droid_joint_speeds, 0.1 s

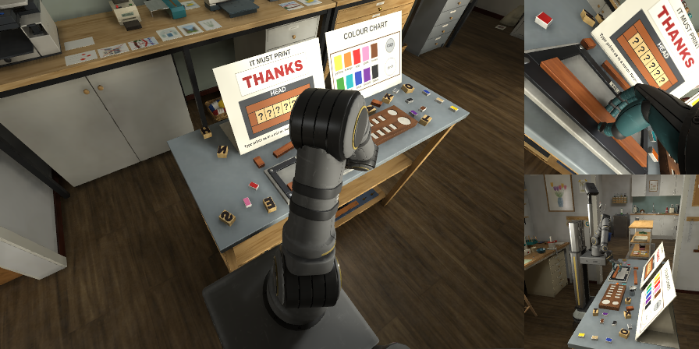R joints 27 26 -37 124 85 47 -130, 326 -290 33, 3 -5 -100, 100 1 3, 21, tips 13 23 104, 18 56 105, 3 57 105. Torso joints 523. Base. Camera 3 121 666, 52 -30 -80, -50 -86 0

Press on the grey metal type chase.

[0.00, -0.02, -0.01, 0.00, -0.02, 0.00, 0.02, 0.91, -0.002, -0.030, 0.013, 0.001, 0.031, 0.006, 0.000, 0.000, 0.000, 0.000, 0.000, 0.000, 0.00]
